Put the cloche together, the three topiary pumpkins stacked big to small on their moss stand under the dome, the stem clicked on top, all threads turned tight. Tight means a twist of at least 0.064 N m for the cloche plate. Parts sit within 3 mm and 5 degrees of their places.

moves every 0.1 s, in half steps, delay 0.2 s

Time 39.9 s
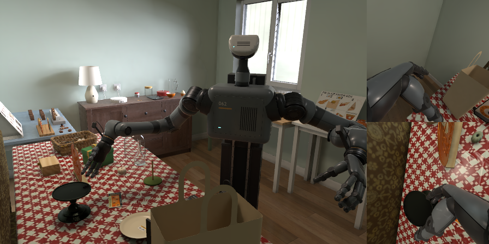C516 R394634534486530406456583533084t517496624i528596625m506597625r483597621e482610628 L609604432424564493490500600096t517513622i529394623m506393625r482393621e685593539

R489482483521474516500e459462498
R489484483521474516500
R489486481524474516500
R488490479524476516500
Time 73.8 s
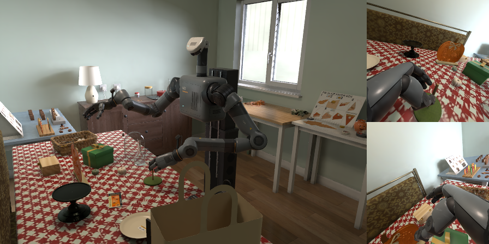C516 R365604641465558427410500544084t517496624i528596625m506597624r483597621e449616734 L463656582451567556576501565024t517474623i525433625m506433624r487459567e594622587

L497502505
hold
hold
Lt500496500i500504500m500504500
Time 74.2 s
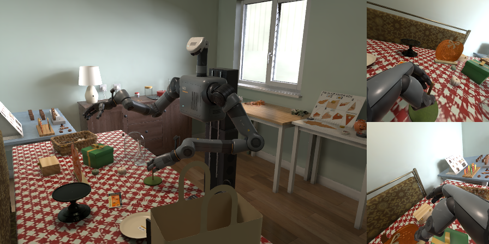C516 R366604641465558427410500544084t517496624i528596625m506597624r483597621e449616734 L461658585451567556576501566024t517474623i525433625m506433624r487459567e592624590

Li500505500
Lm500505500
Lt500497500i500505500m500505500
Lt500497500i500505500m500505500
Lt500497500i500505500m500505500
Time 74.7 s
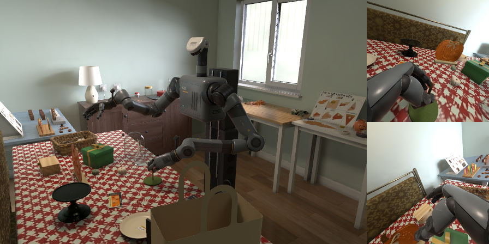C516 R365604641465558427410500544084t517496624i528596625m506597624r483597621e449616734 L461657585451567556576501566016t517470623i525437625m506437624r487459567e592624590

Lt500497500i499506500m500505500
Lt500497500i499505500m500505500
Lt500497500i499506500m500505500
Lt500496500i500502499m500505500
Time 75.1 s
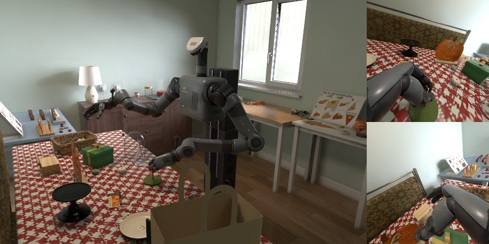C516 R366604641465558427410500544084t517496624i528596625m506597624r483597621e449616734 L461657585451567556576501566007t517467623i524443625m506443625r487459567e592624590

Lt501496499i500504498m500501499r500500499
Lt501489496i499507497m500503497r500500497
Lt502486495i499509497m500504497
Lr500500497
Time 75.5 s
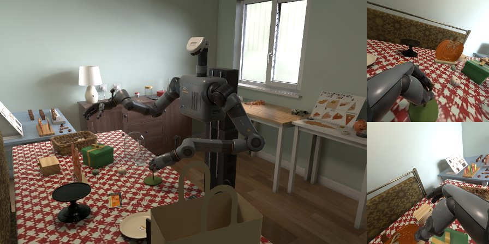C516 R366604641465558427410500544084t517496624i528596625m506597624r483597621e449616734 L461657585451567556576501566002t517465623i524445625m506447624r487459566e592624590

Lt502487496i499510497m500506498r500500497
Lm500506497r500500497
Lr500500497
hold
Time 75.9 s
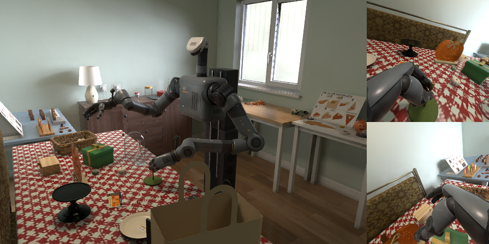C516 R366604641465558427410500544084t517496624i528596625m506597624r483597621e449616734 L461657585451567556576501566001t516464623i524446625m506447624r487459562e592624590

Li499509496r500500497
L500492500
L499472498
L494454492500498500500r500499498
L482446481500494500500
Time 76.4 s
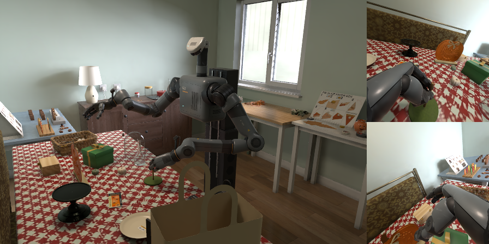C516 R366604641465558427410500544084t517496624i528596625m506597624r483597621e449616734 L461657585451567556576501566001t516464623i524446625m506447624r487459559e592624590

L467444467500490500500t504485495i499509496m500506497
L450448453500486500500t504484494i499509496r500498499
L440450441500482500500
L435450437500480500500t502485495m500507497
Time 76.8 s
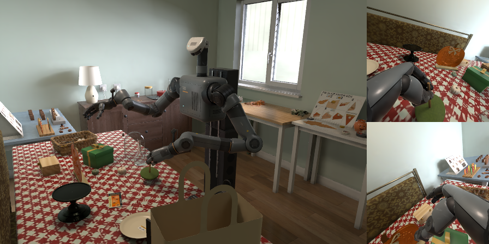C516 R366603641465558427410500544084t517496624i528596625m506597624r483597621e449616734 L457646581449567554572501569000t516463623i524448624m506447624r487458557e588626588

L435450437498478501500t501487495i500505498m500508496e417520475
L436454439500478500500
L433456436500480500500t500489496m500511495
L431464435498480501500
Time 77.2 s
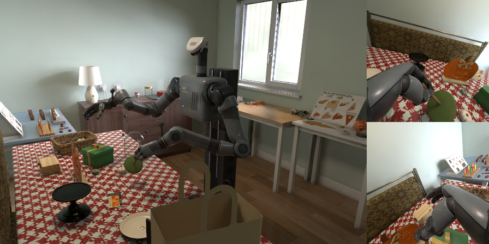C516 R365604641465558427410500544084t517496624i528596625m506597624r483597621e449616734 L443635567441567545562501579000t519460622i524451623m506446624r486457556e571632583

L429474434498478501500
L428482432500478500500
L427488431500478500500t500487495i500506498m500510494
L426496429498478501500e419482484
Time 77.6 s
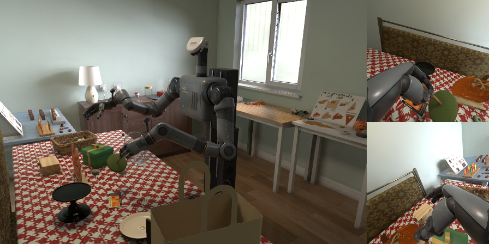C516 R365604641465558427410500544084t517496624i528596625m506597624r483597621e449616734 L428627552434567535548501588000t518460622i524450623m506447625r486457556e552633578

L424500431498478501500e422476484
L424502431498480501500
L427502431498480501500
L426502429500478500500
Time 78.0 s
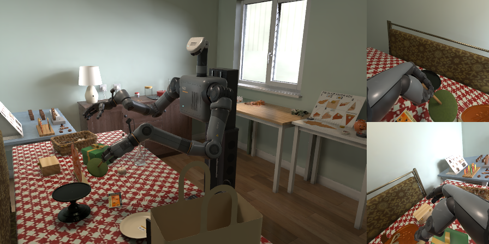C516 R366604641465558427410500544084t517496624i528596625m506597624r483597621e449616734 L411625536429566525534501594000t518460622i524451623m506447625r486457556e533628574

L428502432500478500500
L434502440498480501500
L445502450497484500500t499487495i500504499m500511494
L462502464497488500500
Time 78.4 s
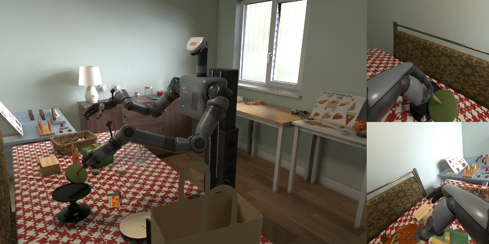C516 R365604641465558427410500544084t517496624i528596625m506597624r483597621e449616734 L397625522427566516521500598000t518460622i524451623m506447625r486457556e515619572

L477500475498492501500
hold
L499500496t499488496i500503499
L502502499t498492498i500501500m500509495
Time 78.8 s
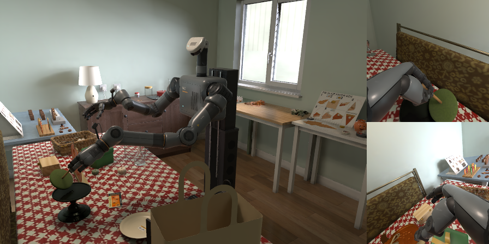C516 R365604641465558427410500544084t517496624i528596625m506597624r483597621e449616734 L385625511426566507510501599000t517460622i524452624m506447625r486457556e504610572

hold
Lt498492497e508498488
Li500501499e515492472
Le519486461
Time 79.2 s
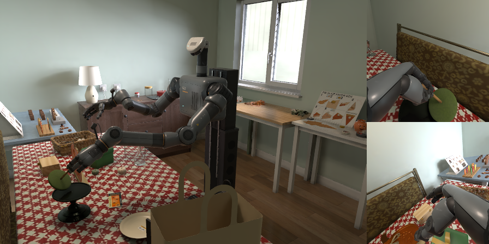C516 R366604641465558427410500544084t517496624i528596625m506597624r483597621e449616734 L385625511425566506510502600000t517461623i524451624m506447625r486457556e503610572

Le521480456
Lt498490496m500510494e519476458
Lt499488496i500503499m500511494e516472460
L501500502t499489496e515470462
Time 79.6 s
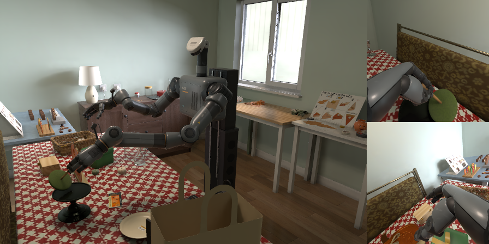C516 R365604641465558427410500543084t517496624i528596625m506597624r483597621e449616734 L385625511425566506509502600000t517461622i524451624m506447625r486457556e507607564

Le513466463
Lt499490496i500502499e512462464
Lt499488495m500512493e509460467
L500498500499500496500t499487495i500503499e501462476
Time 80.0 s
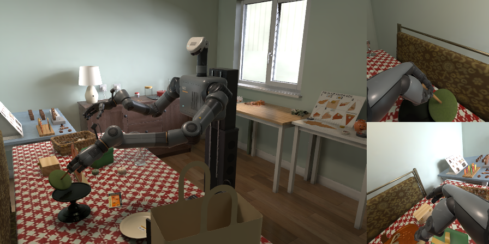C516 R365604641465558427410500544084t517496624i528596625m506597624r483597621e449616734 L385625511425566506509502600000t517461622i524451624m506447625r486457556e510601556

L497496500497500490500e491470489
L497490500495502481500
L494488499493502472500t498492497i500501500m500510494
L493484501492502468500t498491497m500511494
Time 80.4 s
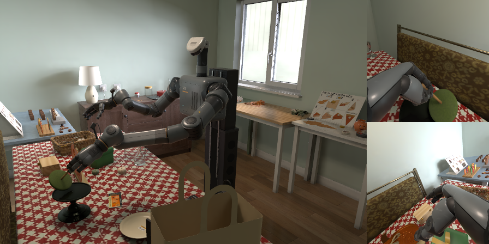C516 R366604641465558427410500544084t517496624i528596625m506597624r483597621e449616734 L385625511427568505509503600000t517460622i524452624m506447625r486457556e510593551

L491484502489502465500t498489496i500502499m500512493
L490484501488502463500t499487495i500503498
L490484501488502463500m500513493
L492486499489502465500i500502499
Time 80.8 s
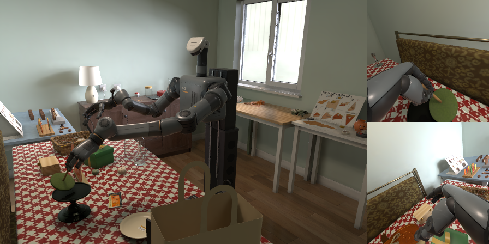C516 R366604641465558427410500544084t517496624i528596625m506597624r483597621e449616734 L384623510445583501512507599000t517461622i524451624m506447625r486457556e502586554

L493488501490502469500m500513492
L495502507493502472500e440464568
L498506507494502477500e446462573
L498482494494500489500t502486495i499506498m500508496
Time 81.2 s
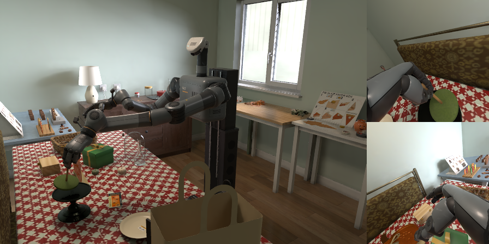C516 R365604641465558427410500544084t517496624i528596625m506597624r483597621e449616734 L383621510468595495516511598000t516460622i524451624m506447625r486457556e490578565

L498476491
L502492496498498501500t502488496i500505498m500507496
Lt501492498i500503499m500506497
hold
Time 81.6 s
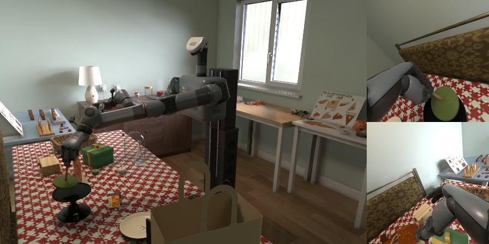C516 R365604642465558427410500544084t517496624i528596625m506597624r483597621e449616734 L382619510478597492517512598000t517459622i524452623m506447625r486457556e482572576

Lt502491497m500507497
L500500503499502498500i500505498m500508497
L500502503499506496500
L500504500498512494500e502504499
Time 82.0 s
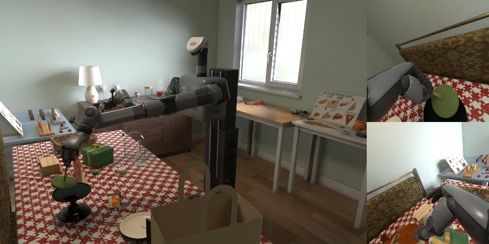C516 R365604641465558427410500544084t517496624i528596625m506597624r483597621e449616734 L383619510477597491517513598000t516460623i524451624m506447625r486457556e482573576

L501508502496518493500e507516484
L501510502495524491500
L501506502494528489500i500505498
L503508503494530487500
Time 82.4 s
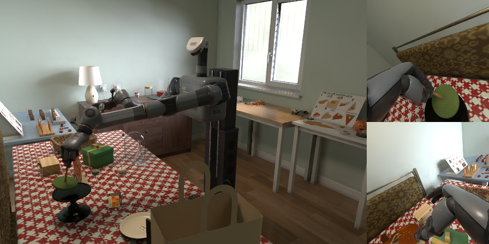C516 R365604641465558426410500544084t517496624i528596625m506597624r483597621e449616734 L383621510481598491526513596000t516460623i524452624m506448625r486457556e483574575

L501512504494530487500
L501512504493530488500
L501510504494528489500
L501508502497524490500
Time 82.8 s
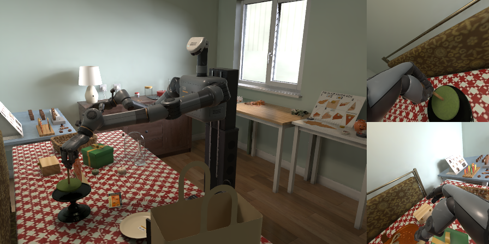C516 R366604641465558427410500543084t517496624i528596625m506597624r483597621e449616734 L383623511489599490547514587000t516458622i524453624m506451624r486457556e486576569

L501506502496518493500
L501504504498512494500t502492497
L501502502497506497500t502493498
L498498501
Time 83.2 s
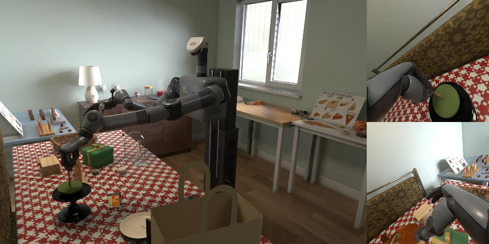C516 R366604641465558427410500544084t517496624i528596625m506597624r483597621e449616734 L384625511495599488563513576000t516457622i523453623m506451624r486457556e488576567

Lt503491497i500505498m500505497
Lt503489496i499506498m500506497
L501502502502500499500t504488495i499508497m500506496
L504522505502500493500e481496527
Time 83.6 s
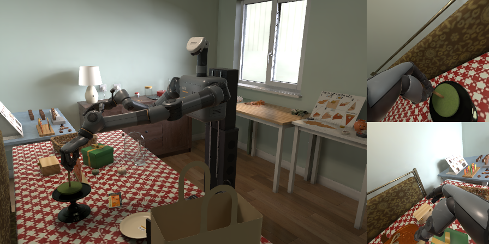C516 R365604641465558427410500544084t517496624i528596625m506597624r483597621e449616734 L384625511496599487566513574000t515457622i524452624m506451624r486457556e488576567

L501522502499498493500t504487495i499509496m500507496e465492552
L499504498497496497500e472492541
L499498498m500507497e490490516
L502506499499500498500e498490507
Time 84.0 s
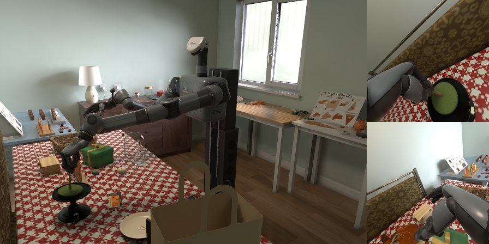C516 R366604641465558427410500544084t517496624i528596625m506597624r483597621e449616734 L384629512499599487566510575000t515456621i524452624m506451623r486457556e484575573

L503506497e498494507
L502504499e499498506
Le501500502
hold
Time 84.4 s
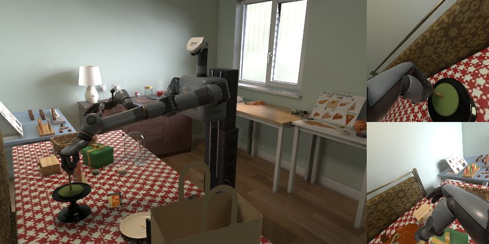C516 R366604641465558427410500544084t517496624i528596625m506597624r483597621e449616734 L384629512500599486565511575000t514456621i524452624m506451624r486457556e482574575

hold
L500500500500500500500e507492486
L501498502e513482469
L505502503502500499500e517486465
